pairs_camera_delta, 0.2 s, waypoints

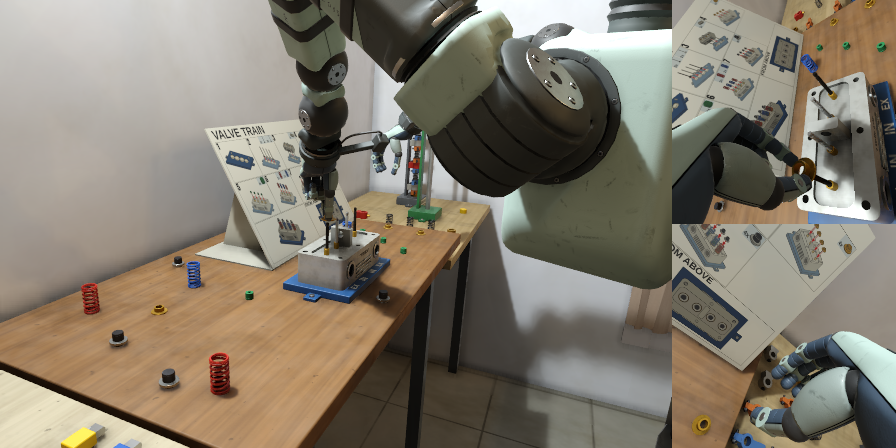R 127 -138 1210, -3 96 27, -78 -19 59, 30, tips 13 18 105, 18 61 105, 3 61 105, -10 61 102. L -16 -21 830, 7 95 30, 24 28 -93, 4, tips 13 -27 105, 13 -50 106, 5 -37 57, -8 -35 50. Base. Camera 350, 3 -96 -27

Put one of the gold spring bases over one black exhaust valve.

R: position x=+0 y=+0 z=+1 grip=-1 thumb thumb_x=+0 thumb_y=+0 thumb_z=+0 index index_x=+0 index_y=+0 index_z=+0 middle middle_x=+0 middle_y=+0 middle_z=+0 ring ring_x=+0 ring_y=+1 ring_z=+0 | L: position x=-2 y=+3 z=+2 rotation rx=+0.0 ry=+0.0 rz=+0.0 grip=-4 thumb thumb_x=+0 thumb_y=-5 thumb_z=-1 index index_x=+0 index_y=+4 index_z=-1 middle middle_x=+0 middle_y=+0 middle_z=+0 ring ring_x=+0 ring_y=+0 ring_z=+0 | base forward=+0 left=+0 turn_left=+0.0
